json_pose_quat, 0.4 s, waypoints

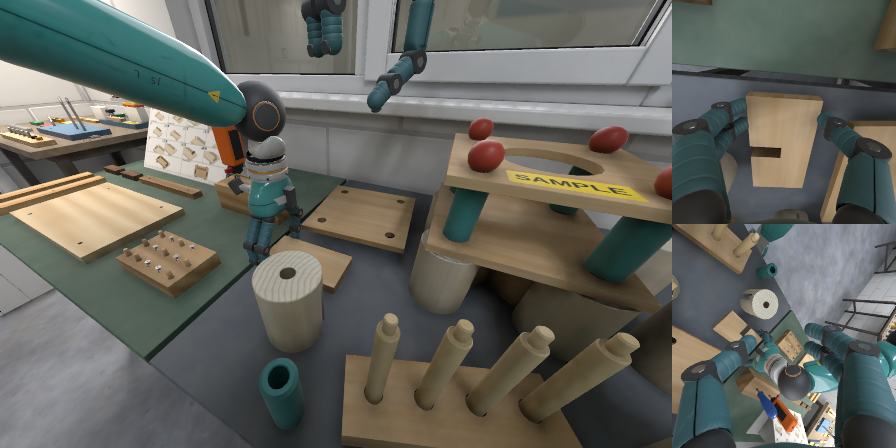R 437 -16 308, -35 49 -80, -41 68 60, 53, tips 0 -40 146, 12 30 147, -12 30 147. L 526 104 23, 1 0 -100, 91 -41 1, 75, tips 0 46 146, 12 -46 147, -12 -46 147. Base. Head 0 34. Camera 196 0 303, 82 0 -57, 0 -100 0
{"right": {"position": [0.437, -0.016, 0.308], "rotation": [0.105, 0.261, -0.911, -0.300], "gripper": 0.053, "thumb": [0.000, -0.040, 0.146], "index": [0.012, 0.030, 0.147], "middle": [-0.012, 0.030, 0.147]}, "left": {"position": [0.526, 0.104, 0.023], "rotation": [0.001, 0.841, 0.542, 0.005], "gripper": 0.075, "thumb": [0.000, 0.046, 0.146], "index": [0.012, -0.046, 0.147], "middle": [-0.012, -0.046, 0.147]}, "base": [0.000, 0.000, 0.000], "head": [-0.001, 0.601]}

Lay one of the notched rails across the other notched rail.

{"right": {"position": [0.444, 0.005, 0.298], "rotation": [0.101, 0.283, -0.894, -0.333], "gripper": 0.036, "thumb": [0.000, -0.029, 0.145], "index": [0.012, 0.024, 0.145], "middle": [-0.012, 0.024, 0.145]}, "left": {"position": [0.525, 0.103, 0.063], "gripper": 0.060, "thumb": [0.000, 0.028, 0.144], "index": [0.012, -0.032, 0.146], "middle": [-0.012, -0.032, 0.146]}, "head": [-0.004, 0.598]}
